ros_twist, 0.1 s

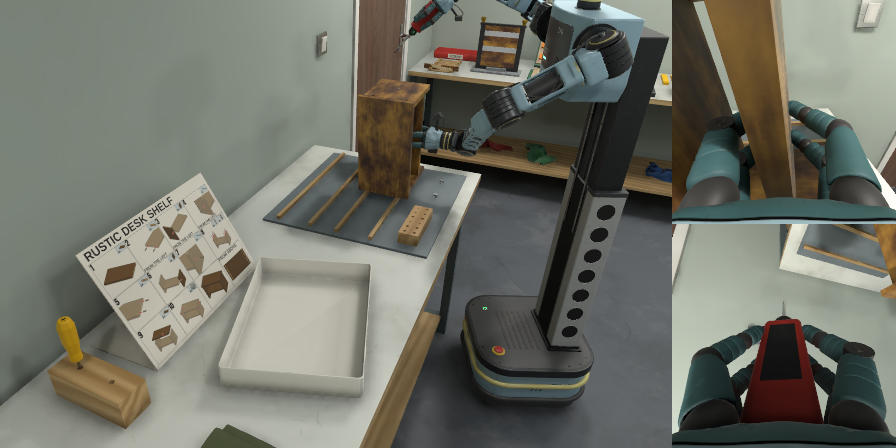R 464 -441 509, 74 -6 -67, 8 100 0, 35, tips 19 -27 129, 19 24 129, -19 25 130, -19 -24 130. L 529 -121 203, 93 -37 0, -36 -93 -4, 9, tips 19 9 130, 19 -16 131, -19 -12 131, -19 13 130. Base. Camera 711 1585 869, 2 -86 -52, -100 -3 1

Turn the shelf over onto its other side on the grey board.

right_twist: {linear: {x: 0.000, y: 0.005, z: 0.002}, angular: {x: 0.00, y: 0.00, z: 0.00}}
right_gripper: {position: 0.020}
right_thumb: {thumb_x: 0.000, thumb_y: 0.000, thumb_z: 0.000}
right_index: {index_x: 0.000, index_y: 0.000, index_z: 0.000}
right_middle: {middle_x: 0.000, middle_y: 0.000, middle_z: 0.000}
right_ring: {ring_x: 0.000, ring_y: 0.000, ring_z: 0.000}
left_twist: {linear: {x: 0.000, y: 0.000, z: 0.000}, angular: {x: 0.00, y: 0.00, z: 0.00}}
left_gripper: {position: 0.000}
left_thumb: {thumb_x: 0.000, thumb_y: 0.000, thumb_z: 0.000}
left_index: {index_x: 0.000, index_y: 0.000, index_z: 0.000}
left_middle: {middle_x: 0.000, middle_y: 0.000, middle_z: 0.000}
left_ring: {ring_x: 0.000, ring_y: 0.000, ring_z: 0.000}
cmd_vel: {linear: {x: 0.000, y: 0.000}, angular: {z: 0.00}}
